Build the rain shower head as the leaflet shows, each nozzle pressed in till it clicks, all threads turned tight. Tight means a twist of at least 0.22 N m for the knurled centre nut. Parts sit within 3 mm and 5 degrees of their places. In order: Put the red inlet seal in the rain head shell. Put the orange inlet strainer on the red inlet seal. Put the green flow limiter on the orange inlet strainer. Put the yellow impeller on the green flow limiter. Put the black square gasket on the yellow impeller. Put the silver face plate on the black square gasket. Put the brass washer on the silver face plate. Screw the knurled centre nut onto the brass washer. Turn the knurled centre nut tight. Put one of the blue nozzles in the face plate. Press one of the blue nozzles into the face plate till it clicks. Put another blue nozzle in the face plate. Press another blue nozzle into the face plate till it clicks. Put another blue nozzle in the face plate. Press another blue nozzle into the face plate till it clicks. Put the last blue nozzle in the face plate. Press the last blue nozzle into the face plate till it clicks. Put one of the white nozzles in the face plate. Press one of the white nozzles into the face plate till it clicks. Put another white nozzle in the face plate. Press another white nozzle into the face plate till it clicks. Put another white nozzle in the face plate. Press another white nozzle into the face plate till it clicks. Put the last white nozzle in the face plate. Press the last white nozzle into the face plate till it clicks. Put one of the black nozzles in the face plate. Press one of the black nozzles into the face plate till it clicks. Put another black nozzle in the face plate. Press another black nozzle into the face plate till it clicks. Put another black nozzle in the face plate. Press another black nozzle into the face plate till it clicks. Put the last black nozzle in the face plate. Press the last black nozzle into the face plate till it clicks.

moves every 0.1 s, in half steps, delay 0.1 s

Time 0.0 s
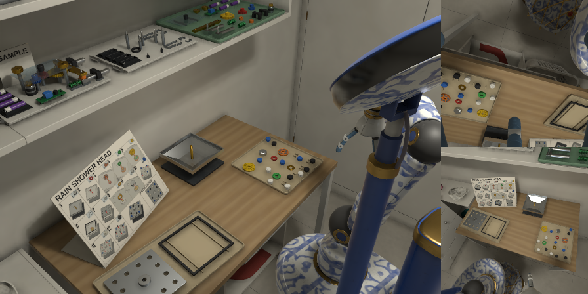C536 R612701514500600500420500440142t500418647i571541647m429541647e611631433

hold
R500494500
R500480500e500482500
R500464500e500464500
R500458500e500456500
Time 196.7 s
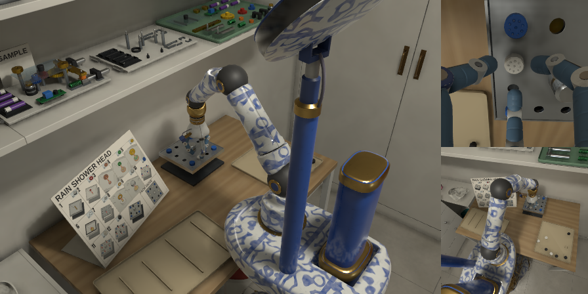C536 R473749587500600500463500593041t500471646i525514647m476514647e504639528

R500496500
hold
hold
hold
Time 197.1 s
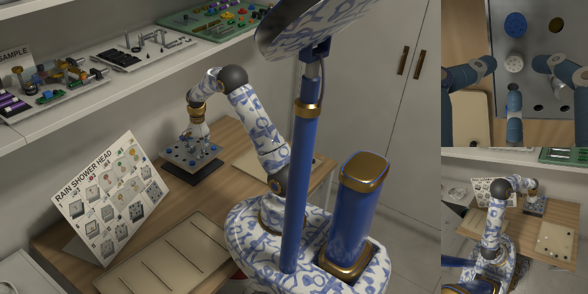C536 R473748587500600500463500593042t500471646i525514647m475515647e505639528

Rt500505500i495497500m504497500
R501502498
R501504498t500505500m504497500
Rt500505500i495497500m505498500
R500502500t500504500i495497500m505498500
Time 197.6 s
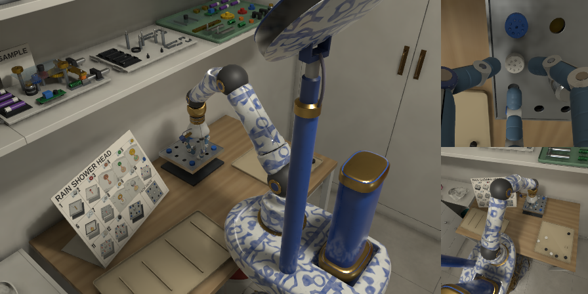C536 R473749587500600500463500593033t500476646i521512647m478512647e504639528

R500502500t500505500i495497500m505498500
R500504500t500505500i495497500m504497500
Rt500505500i495497500m504497500
R500502500t500505500i495497500m504497500
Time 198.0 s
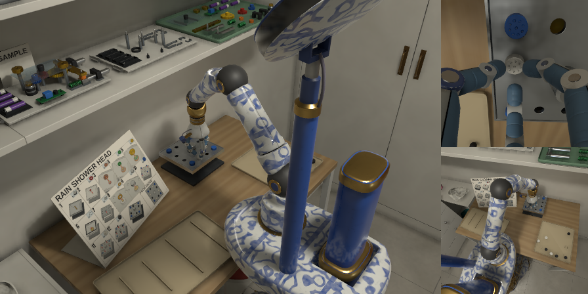C536 R473749587500600500463500593021t500482646i515509647m484510647e504639528

R500502500t500505500i495497500m505497500
Rt500505500i495497500m505497500
Rt500505500i495497499m505497499
Rt500505500i494497499m505497499
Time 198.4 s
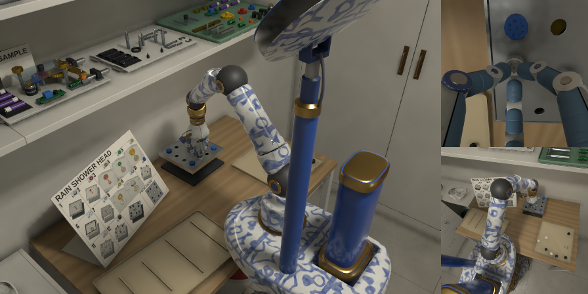C536 R473750587500600500463500593008t500488646i510505647m489506647e504640529

Rt500505500m505497500
R501502498t500505500
R500510497t500502499m502499499
R497518498t500505497i493496496m506497496
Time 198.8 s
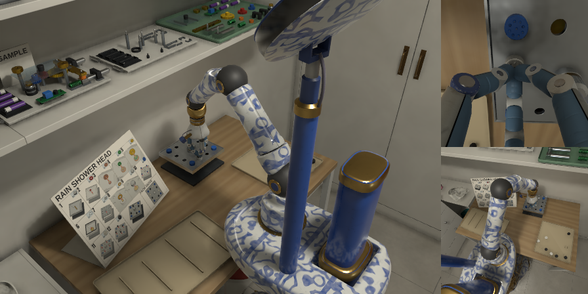C536 R473750587500600500463500593000t500492647i507504648m493504648e504640529

R498524499t500505497i493495496
R501528498m506497497
R501528498
hold
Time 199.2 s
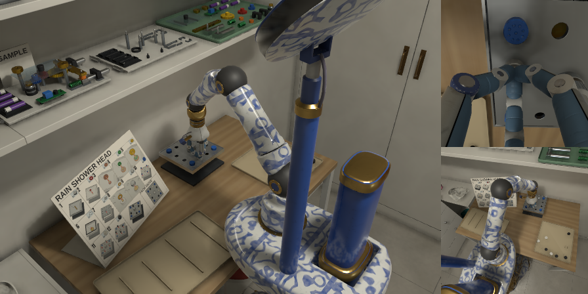C536 R472752586500600501463499593000t500493646i506504647m493504646e503640529

hold
R501512498
R501496498
R507484498t500499500i499499499m501500499
R518476499500504500500t500490500i508504500m492505500
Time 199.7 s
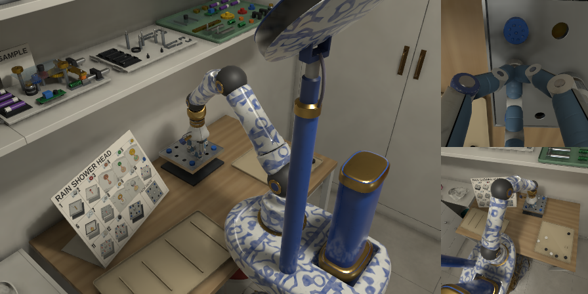C536 R472752586500600500463500593000t500493647i506504647m493504647e504640529

R547474498500508500500t500484500i514508500m487508500
R574476496500512500500t500486500i514508500m487507500
R595476495500516500500
R606478494500518500500m496502500
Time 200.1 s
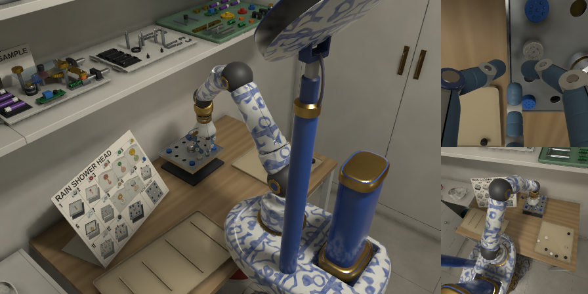C536 R482746586500600500469500595024t500479647i517510647m483510646e509635526

R609486493498518499500t500499500
R609496493498518499500
R608508495498518499500
R608514495500518500500
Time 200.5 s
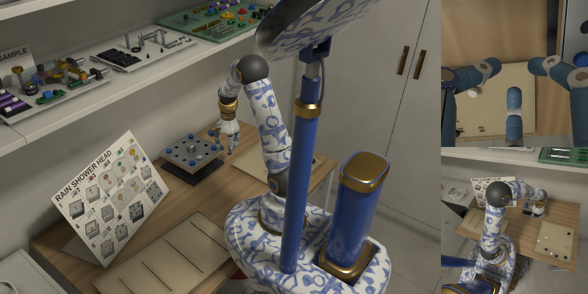C536 R505743584500600500482500598032t500476647i521512647m479512646e520629523

R606520494500518500500
R606524494498516499500
R605528495500516497500
R603530494500516497500
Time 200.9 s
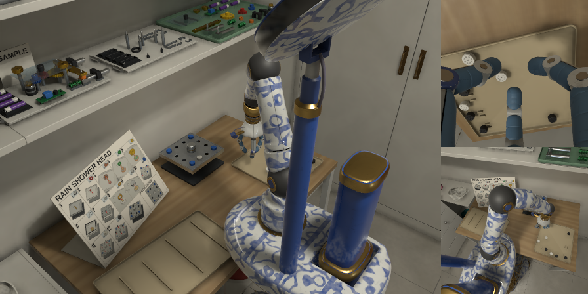C536 R529748583499600500495500600032t500476647i521512647m479512647e528628525

R602530493500518500500
R605530495500518500500
R606528494501516498500
R605528493501516498500
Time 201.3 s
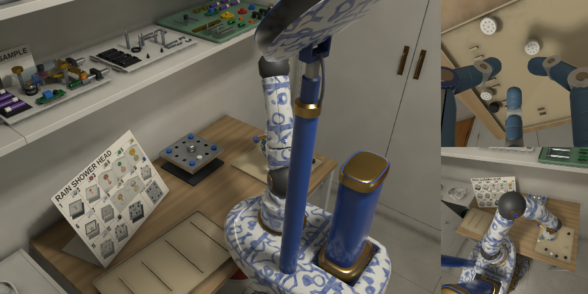C536 R552754581499600500508501600033t500476647i521512647m479512647e537630531

R596526494498516499500
R586524496498514499500
R562518498501512498500
R540510498
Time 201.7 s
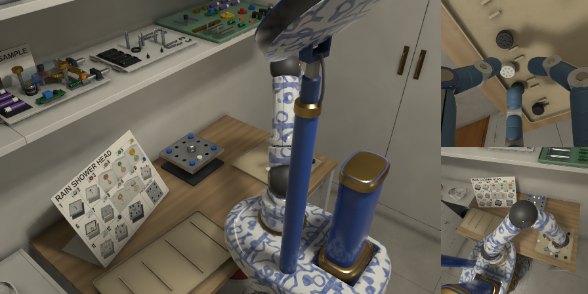C536 R573760580499600499519501598033t500476647i521512647m479512647e547634537

R518504499501502498500
hold
hold
hold
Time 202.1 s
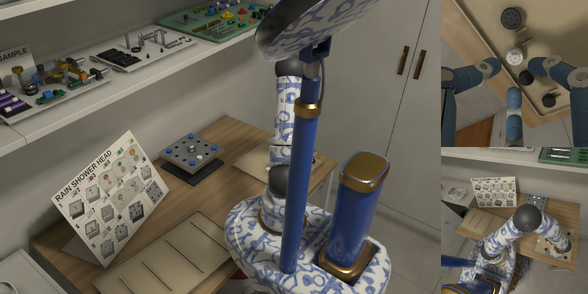C536 R578762580500600500522500597033t500476647i521512647m479512647e549635538

hold
R498510499
R498524499
R500538500
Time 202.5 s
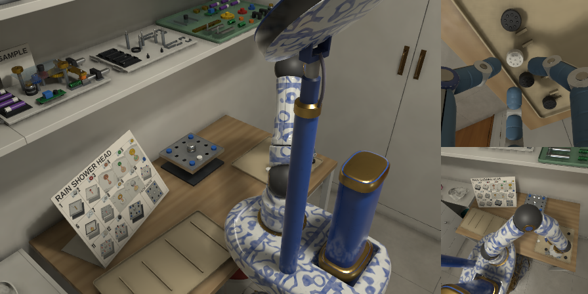C536 R578763579500600500522500597033t500476647i521512647m479512647e549635539

R500544500
R500538500
R500528500t500503500i497498500m502499500
R500516500t500506500i493496500m507496500
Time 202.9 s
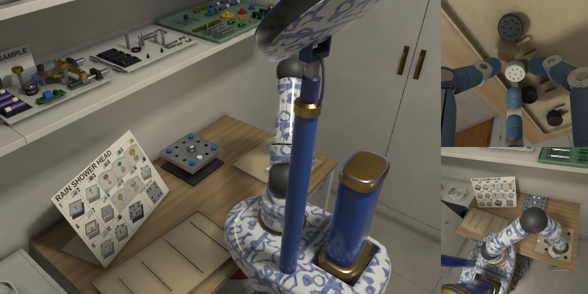C536 R578772580500600500522500597032t500476647i521512647m479512647e552640544

R500506500i495497500m509495500
Rt500506500i495497500m505498500
Rt500501499i498499499m501500499
R500502500t500504498i494497497m505497497
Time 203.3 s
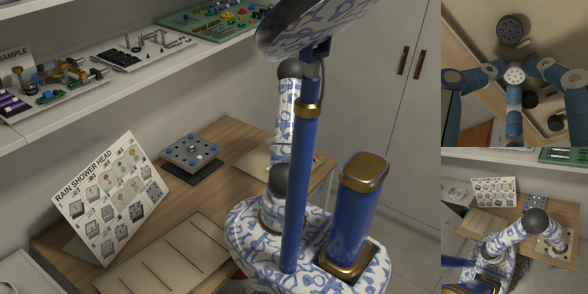C536 R578773580500600500522500597021t500482647i517509647m484509647e552641545

Rt500505497i492496496m508495496
Rt500504498i494497497m507497497
hold
hold
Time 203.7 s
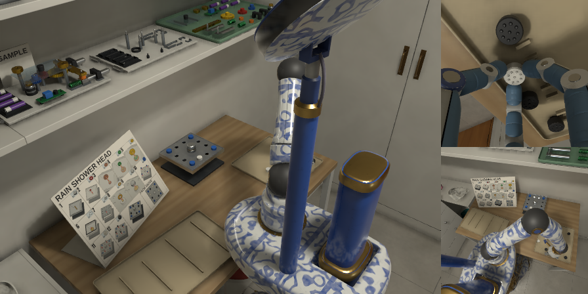C536 R578773580500600500522500597020t500482646i516509646m484508646e552642545

R500488500
R494472501
R471460508
R441456517500498500500
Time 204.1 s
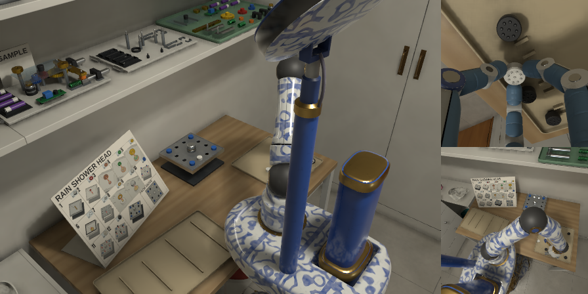C536 R577769580500600500522500597020t500482646i516509646m485509646e551640543

R416458526
R405464530500498500500
R400468531499498502500
R397468532499498502500
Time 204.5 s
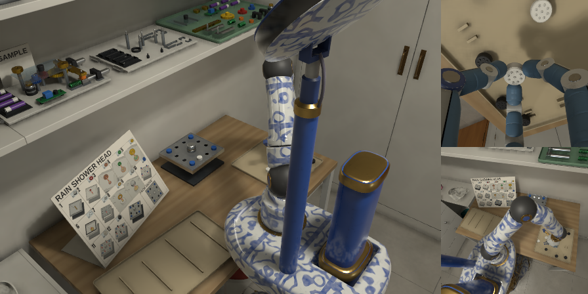C536 R559761586500600500521500598020t500482646i516509646m485509646e540635539

R397470532500496500500
R399470533
R399468533499498502500m506497498
R397468532499498502500
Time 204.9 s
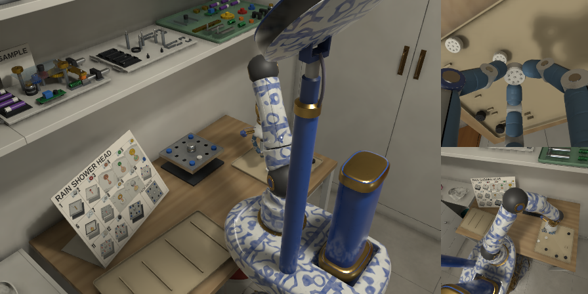C536 R536754593500600500519500598020t500482646i516509646m485509646e528634536

R397470532500496500500
R400470531i493497497m506497497
R399470533502498501500
R399474533500498503500
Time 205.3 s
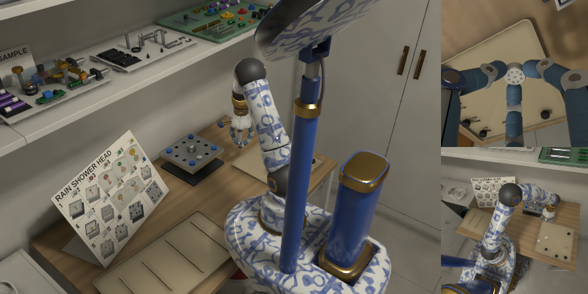C536 R514747600501600500517500599020t500482646i516509646m484508647e518637534

R396480533
R397488532500498500500
R400496531502496501500t500504499i492497497m507497497
R411504527502496501500t500505498i491496496m508496496
